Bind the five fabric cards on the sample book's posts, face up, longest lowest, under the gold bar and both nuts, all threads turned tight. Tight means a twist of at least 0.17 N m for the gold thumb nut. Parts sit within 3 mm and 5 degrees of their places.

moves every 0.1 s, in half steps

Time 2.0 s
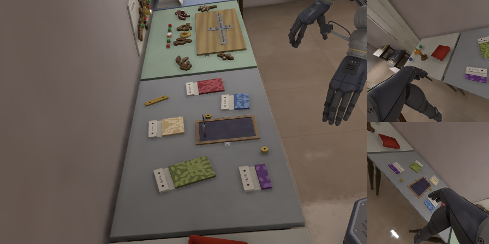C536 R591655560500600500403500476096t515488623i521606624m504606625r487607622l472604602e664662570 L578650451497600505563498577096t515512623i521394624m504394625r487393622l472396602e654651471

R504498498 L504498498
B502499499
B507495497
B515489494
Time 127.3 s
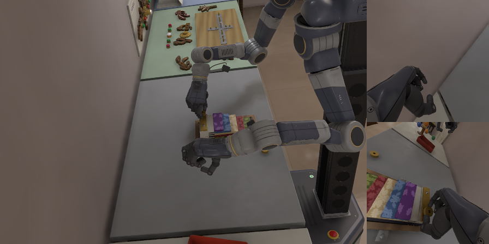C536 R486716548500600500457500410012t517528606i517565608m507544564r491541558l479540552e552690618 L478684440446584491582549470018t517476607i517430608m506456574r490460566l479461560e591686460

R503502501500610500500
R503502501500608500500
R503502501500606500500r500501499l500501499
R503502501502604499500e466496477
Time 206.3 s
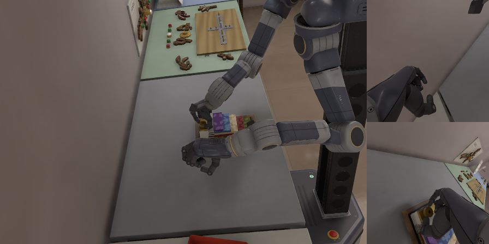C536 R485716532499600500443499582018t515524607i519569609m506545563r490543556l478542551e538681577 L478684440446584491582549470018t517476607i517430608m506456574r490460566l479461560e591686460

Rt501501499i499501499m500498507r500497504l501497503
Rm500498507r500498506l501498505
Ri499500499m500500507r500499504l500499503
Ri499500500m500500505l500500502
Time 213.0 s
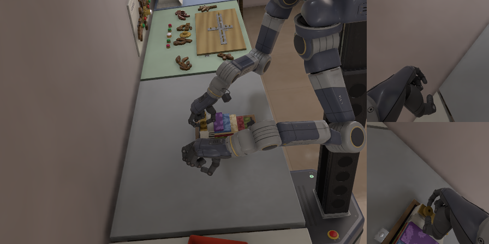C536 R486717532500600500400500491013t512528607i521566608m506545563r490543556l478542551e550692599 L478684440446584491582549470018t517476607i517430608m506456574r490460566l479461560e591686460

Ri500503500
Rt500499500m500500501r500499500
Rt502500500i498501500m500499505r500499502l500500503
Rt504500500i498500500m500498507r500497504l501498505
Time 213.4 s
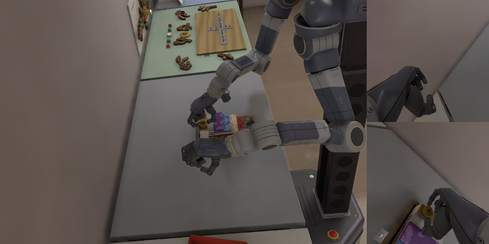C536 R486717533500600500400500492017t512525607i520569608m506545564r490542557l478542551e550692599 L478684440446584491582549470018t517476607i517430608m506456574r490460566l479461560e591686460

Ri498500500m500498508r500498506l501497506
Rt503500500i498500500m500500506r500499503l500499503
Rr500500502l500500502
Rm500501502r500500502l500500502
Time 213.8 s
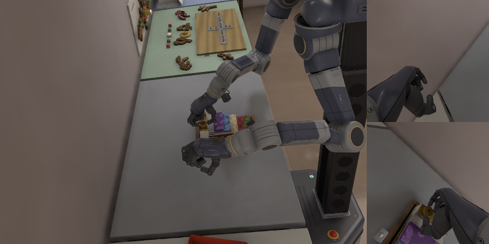C536 R486717533500600500400500492017t517525607i518569608m506544573r490540562l478540557e550692599 L478684440446584491582549470018t517476607i517430608m506456574r490460566l479461560e591686460

R503496501t500499500i499501500
R503484501m500500501r500500502
R502470506r500500502l501500501
R501450517498498505500r500500502
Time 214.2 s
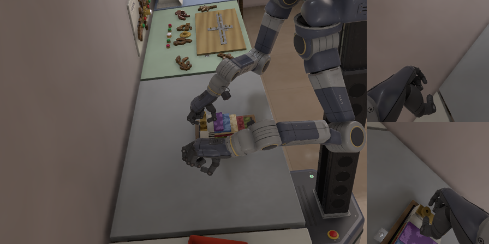C536 R486715533500600500400500492018t517524607i517570608m506544574r490540564l478540558e549691599 L478684440446584491582549470018t517476607i517430608m506456574r490460566l479461560e591686460

R500440537497498512500r500500502
R501450569497496523500l500499501
R502466592496494532500
R502474603493492535500
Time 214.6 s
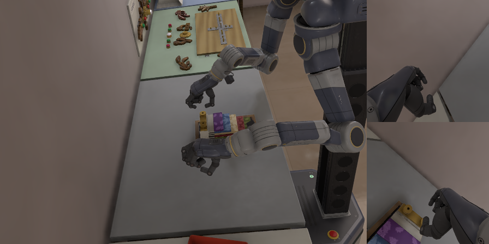C536 R485703546484599497402484489018t517524607i517570608m506544574r490540566l479539560e562695604 L478684440446584491582549470018t517476607i517430608m506456574r490460566l479461560e591686460

R501476606493492535500
R500478607496494532500
R500480607499494529500
R498482607500496526500
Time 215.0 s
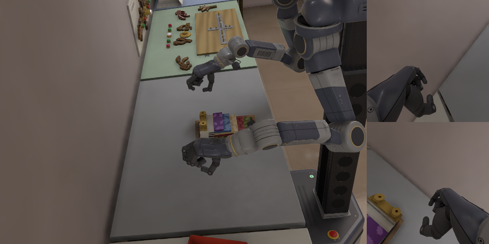C536 R484698569462592492409461485018t517524607i517570608m506544574r490540566l479539560e594695599 L478684440446584491582549470018t517476607i517430608m506456574r490460566l479461560e591686459

R496484608503496523500
R497484610505496517500
R496484608505498513500
R497486606508498509500
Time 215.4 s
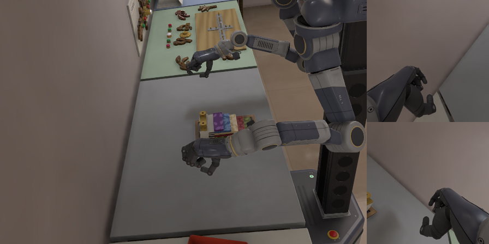C536 R482694589451587493415450482018t517524607i517570608m506544574r490540566l479539560e600693595 L478684440446584491582549470018t517476607i517430608m506456574r490460566l479461560e591686459

R496488604509498507500
R495488596509498505500
R497490584509498505500
R499492559
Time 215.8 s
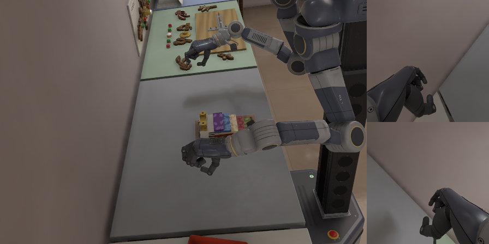C536 R481692611446584497418447477018t517524607i517570608m506544574r490540566l479539560e592695594 L478684440446584491582549470018t517476607i517430608m506456574r490460566l479461560e591686459

R500494537504500500500
R501498517
hold
hold
hold
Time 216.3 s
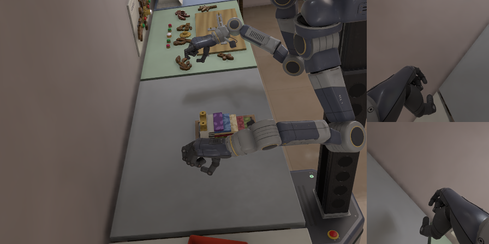C536 R480691618446584500419447476018t517524607i517570608m506544574r490540566l479539560e589696595 L478684440446584491582549470018t517476607i517430608m506456574r490460566l479461560e591686460

hold
R502498490
R504500474497496499500
R508502451497494497500
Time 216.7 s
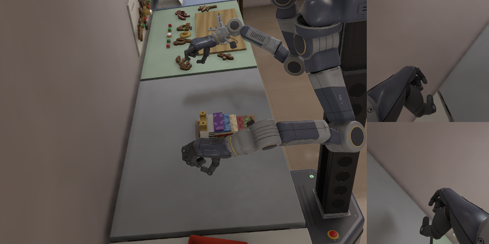C536 R481691615446584498419447475018t517524607i517570608m506544574r490540566l479539560e590695595 L478684440446584491582549470018t517476607i517430608m506456574r490460566l479461560e591686460

R508504431496492495500
R509504414496490495500
R510504405495490493500
R511508402496490491500
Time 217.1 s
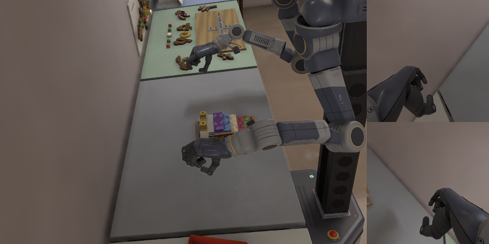C536 R482692597450586492418450471018t517524607i517570608m506544574r490540566l479539560e596694596 L478684440446584491582549470018t517476607i517430608m506456574r490460566l479461560e591686460

R510508400499490487500
R508510401501490482500
R508512401502490480500
R506514402503492477500
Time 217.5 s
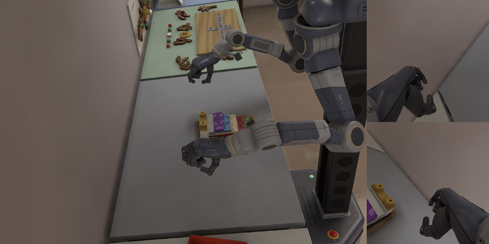C536 R484695575462592490415461465018t517524607i517570608m506544574r490540566l479539560e592695600 L478684440446584491582549470018t517476607i517430608m506456574r490460566l479461560e591686459

R507516404504494472500
R506522406506494469500
R505532415508494468500
R504546438509496470500
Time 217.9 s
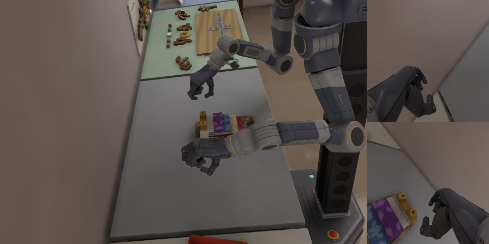C536 R486702553487599495410486459018t517524607i517570608m506544574r490540566l479539560e573697603 L478684440446584491582549470018t517476607i517430608m506456574r490460566l479461560e591686459

R501554462511498474500
R501546482507500482500
R500532496503500488500
R503524501
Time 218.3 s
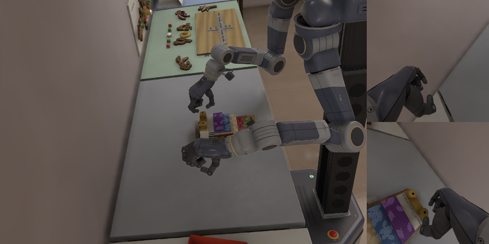C536 R487711549499600500409499458018t517524607i517570608m506544574r490540566l479539560e565696602 L478684440446584491582549470018t517476607i517430608m506456574r490460566l479461560e591686460

R503520501
R501518502500500500500
R501516502
R502512504
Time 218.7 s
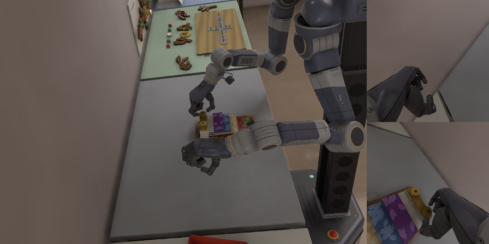C536 R487715549500600500409500458018t517524607i517570608m506544574r490540566l479539560e567696603 L478684440446584491582549470018t517476607i517430608m506456574r490460566l479461560e591686460

R502506504
R501502502
hold
R503500501
hold
Rt501504500i501495500
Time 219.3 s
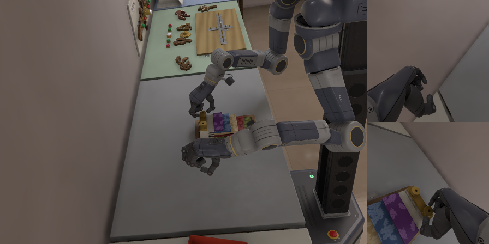C536 R487716549500600500409500458018t517524607i517570608m506544574r490540566l479539560e568696603 L478684440446584491582549470018t517476607i517430608m506456574r490460566l479461560e591686460

Rt501505500
R501500502i501494500
Ri500500499
R503500501t500500499i501496498
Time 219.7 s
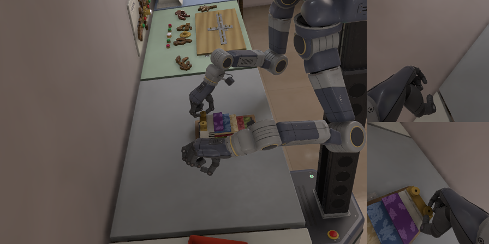C536 R486716549500600500409500458012t517528607i518566608m506544574r490540566l479539560e568696603 L478684440446584491582549470018t517476607i517430608m506456574r490460566l479461560e591686460

Rt501509495i502488494m500500498r500500498l500501498
R503500501500502500500t501516492i503481490m500500497r500500497l501500497
R503500501500504500500t502519491i504480488m500500497l501500497
R503500503500504500500t502521490i504479488m500500497r500500497l501501497
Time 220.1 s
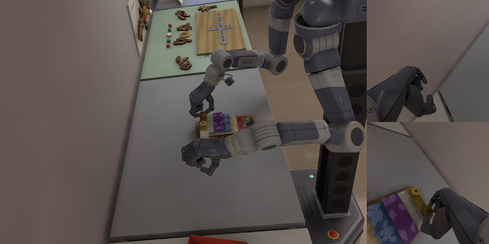C536 R486717549500600500409500459011t517528606i517565608m506544571r490540564l479539557e568696603 L478684440446584491582549470018t517476607i517430608m506456574r490460566l479461560e591686460

R503500503500506500500m500500497r500500497l501500497
R503500501500508500500t503520490m500500497l500500498
R503500501500506500500m500500497r500500497l500500498
R503500501500506500500
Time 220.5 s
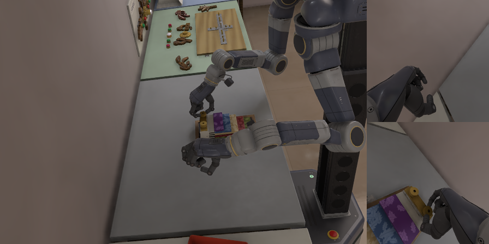C536 R486716549500600500407500464011t518529606i520565608m506544568r491540560l479539554e567696602 L478684440446584491582549470018t517476607i517430608m506456574r490460566l479461560e591686460

R503500501500508500500m500500497r500501497l500501498
R503500501500508500500
R503500501500512500500m500500497l500501498
R503500501501516502500m500501498r499501498
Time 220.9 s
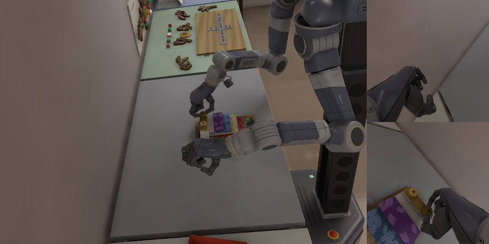C536 R486716549500600500405500470011t516529606i520565608m506544565r491541558l479541552e567696602 L478684440446584491582549470018t517476607i517430608m506456574r490460566l479461560e591686460

R503500503501516502500
R502500504500514500500
R503500501499510498500
Rt506520489r500502499l500501499
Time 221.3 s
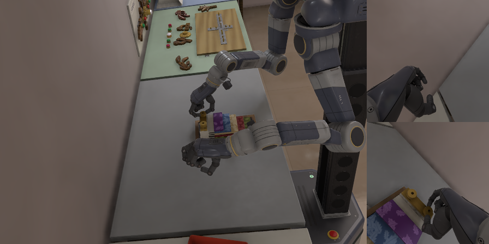C536 R487716549500600500402500479011t514529606i520565608m506545563r490542556l478541551e567696602 L478684440446584491582549470018t517476607i517430608m506456574r490460566l479461560e591686460

hold
hold
R501500502500510500500
R501502502500518500500
R501502502500522500500
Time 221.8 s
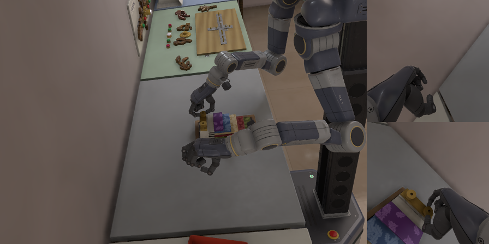C536 R487716549500600500401500485011t514529606i521565608m506545563r490543555l478542550e566696602 L478684440446584491582549470018t517476607i517430608m506456574r490460566l479461560e591686460

R502502504500520500500t509520489
R502502504500514500500
hold
hold
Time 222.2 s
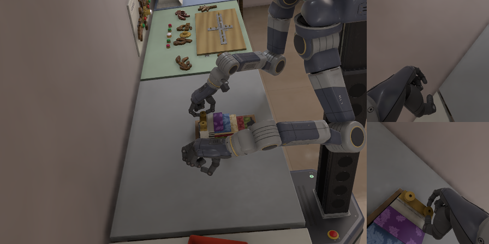C536 R487716548500600500400500494011t513529606i521565608m506545563r490543555l478542550e565696601 L478684440446584491582549470018t517476607i517430608m506456574r490460566l479461560e591686460

Rt508516493i500481490
Rt503506498i500494498
Rt499499500i499501500
Rt498498500i497503500
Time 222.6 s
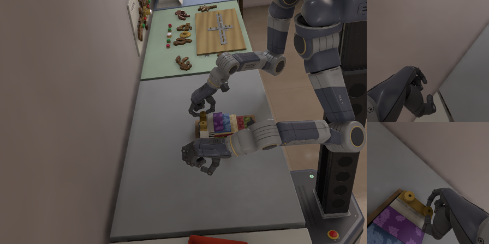C536 R487717549500600500400500495012t513528606i522566608m506545563r490543555l478542550e565696601 L478684440446584491582549470018t517476607i517430608m506456574r490460566l479461560e591686460

Rt499496500i499504500
hold
R501498502m500500501
Rt502500500i498501500m500499505r500499502l500499501
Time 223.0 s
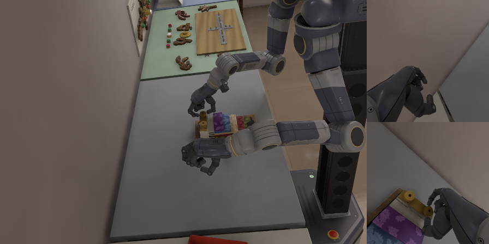C536 R487717549500600500400500495017t512525606i521569608m506545564r490543555l478542550e565696601 L478684440446584491582549470018t517476607i517430608m506456574r490460566l479461560e591686460

Rt503500500m500500506r500498506l501498505
Rt504500500i498500499m500500506r500498505l501497505
Ri498500499m500500506r500498507l501499506
Rm500499505
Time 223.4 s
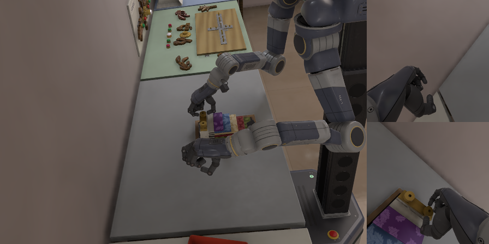C536 R487717549500600500400500495017t516525607i518569608m506544572r490540563l479539557e565696601 L478684440446584491582549470018t517476607i517430608m506456574r490460566l479461560e591686460

Rr500500504l500500503
R501496502t500499500i499501500r500500502
R503486501l500500501e489498505
R502472506l500500501
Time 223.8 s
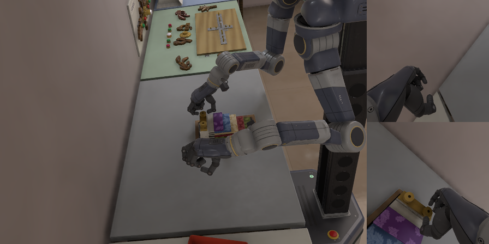C536 R487715549500600500400500495018t516524607i517570607m506543574r490540566l478539559e564696601 L478684440446584491582549470018t517476607i517430608m506456574r490460566l479461560e591686460

R501452517500498506500
R501438532499496513500
R502448556497494523500
R502464575496492532500
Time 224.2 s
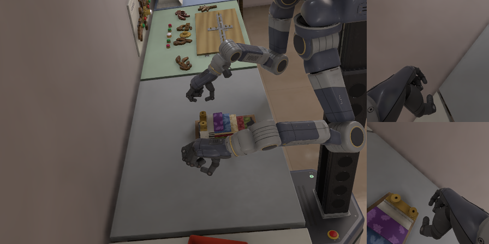C536 R486705555490599499401490493018t516524607i517570607m506543574r490540566l478539559e568696603 L478684440446584491582549470018t517476607i517430608m506456574r490460566l479461560e591686460

R501472584495492535500
R500476587496492536500
R497478595498492536500
R495478602499492533500
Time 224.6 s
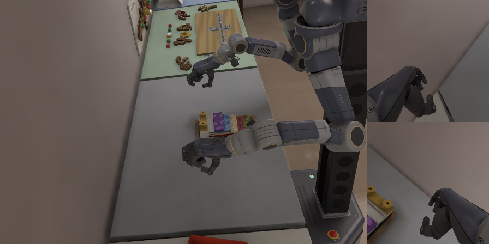C536 R484698577462592494409461486018t516524607i517570607m506543574r490540566l478539559e593695601 L478684440446584491582549470018t517476607i517430608m506456574r490460566l479461560e591686460

R495478606503492527500
R496480608505494522500
R495480606507496517500
R492482603509496511500
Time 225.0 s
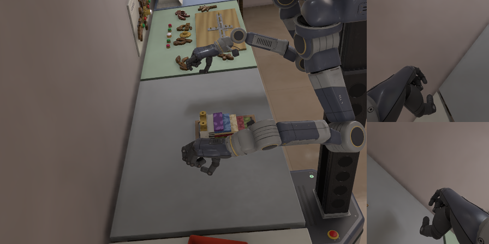C536 R482694601449586496416449481018t516524607i517570607m506543574r490540566l478539559e600693597 L478684440446584491582549470018t517476607i517430608m506456574r490460566l479461560e591686459

R492486595510494509500
R495488585509496505500
R496490562506498504500
R499492538503498503500
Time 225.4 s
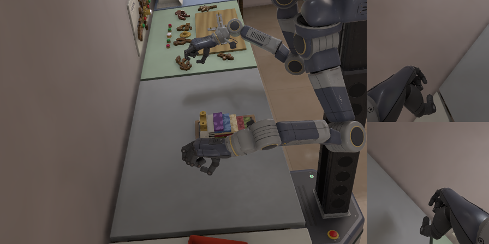C536 R480691617445584499419447476018t516524607i517570607m506543574r490540566l478539559e591695596 L478684440446584491582549470018t517476607i517430608m506456574r490460566l479461560e591686459

R501498517
hold
R503498501
hold
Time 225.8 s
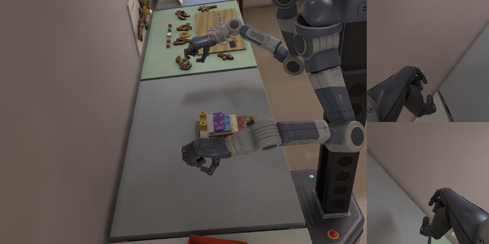C536 R480691618445584499419447476018t516524607i517570607m506543574r490540566l478539559e590696596 L478684440446584491582549470018t517476607i517430608m506456574r490460566l479461560e591686460

hold
hold
hold
hold
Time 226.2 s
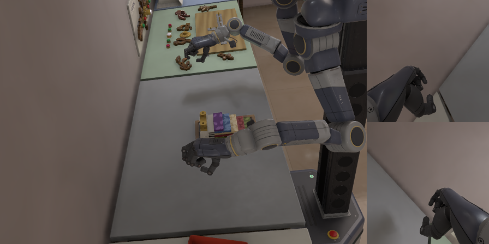C536 R480691618445584499419447476018t516524607i517570607m506543574r490540566l478539559e590696596 L478684440446584491582549470018t517476607i517430608m506456574r490460566l479461560e591686460

hold
hold
hold
hold
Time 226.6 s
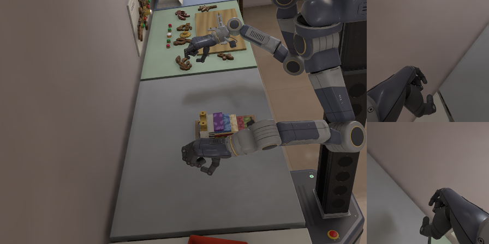C536 R480691618445584499419447476018t516524607i517570607m506543574r490540566l478539559e590696596 L478684440446584491582549470018t517476607i517430608m506456574r490460566l479461560e591686460

done
